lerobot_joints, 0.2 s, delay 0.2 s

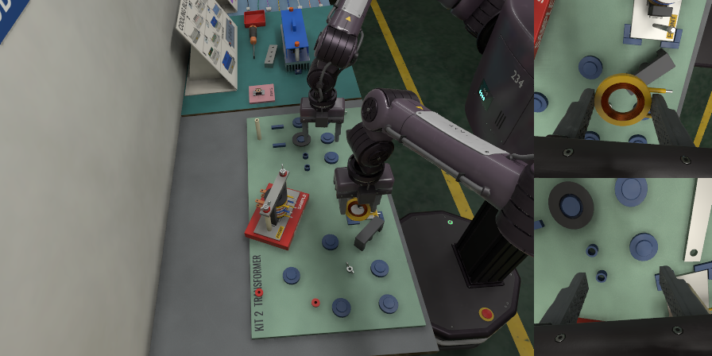R joints 119 30 -124 105 -65 19 81, 473 -138 892, -1 0 -100, -99 16 1, 73. L joints 122 34 -116 115 -72 21 -101, 427 129 936, 0 0 -100, -100 -1 0, 57. Torso joints 659. Base. Camera 587 587 1659, 4 -61 -79, -100 4 -9
{"right_j1.pos": 118.8, "right_j2.pos": 29.7, "right_j3.pos": -124.2, "right_j4.pos": 104.9, "right_j5.pos": -65.2, "right_j6.pos": 19.3, "right_j7.pos": 81.1, "right_grip.pos": 66, "left_j1.pos": 122.4, "left_j2.pos": 34.3, "left_j3.pos": -116.2, "left_j4.pos": 115.3, "left_j5.pos": -72.5, "left_j6.pos": 20.5, "left_j7.pos": -101.4, "left_grip.pos": 52, "t1.pos": 658.6, "forward.pos": 0.0, "left.pos": 0.0, "turn_left.pos": 0.0}

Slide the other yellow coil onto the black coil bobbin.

{"right_j1.pos": 111.3, "right_j2.pos": 35.2, "right_j3.pos": -125.8, "right_j4.pos": 95.4, "right_j5.pos": -65.4, "right_j6.pos": 14.9, "right_j7.pos": 71.2, "right_grip.pos": 66, "left_j1.pos": 122.0, "left_j2.pos": 19.9, "left_j3.pos": -112.2, "left_j4.pos": 114.5, "left_j5.pos": -67.8, "left_j6.pos": 22.8, "left_j7.pos": -86.3, "left_grip.pos": 44, "t1.pos": 658.2, "forward.pos": 0.0, "left.pos": 0.0, "turn_left.pos": 0.0}
